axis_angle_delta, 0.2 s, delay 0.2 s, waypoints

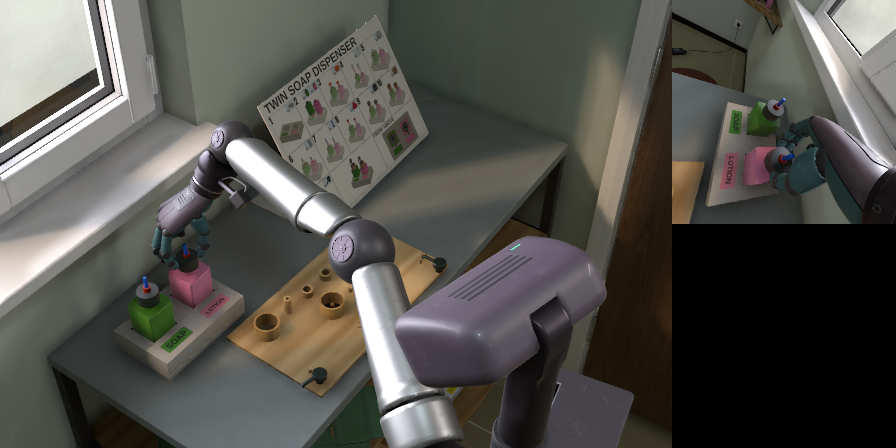R 662 -287 143, 0 0 -100, 62 79 0, 36, tips 15 20 125, 24 72 125, 6 72 125, -10 40 66, -21 40 59. Base. Camera -155 716 1354, 34 -66 -67, -89 -45 -1

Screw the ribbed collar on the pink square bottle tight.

position: 0.0 0.0 -0.1; gripper: 2.0; thumb: 0.0 0.7 -0.2; index: 0.0 -0.4 0.0; middle: 0.0 -0.5 0.0; ring: 0.0 0.0 -0.1; little: -0.1 0.0 0.0
base: 0.1 0.0 0.0
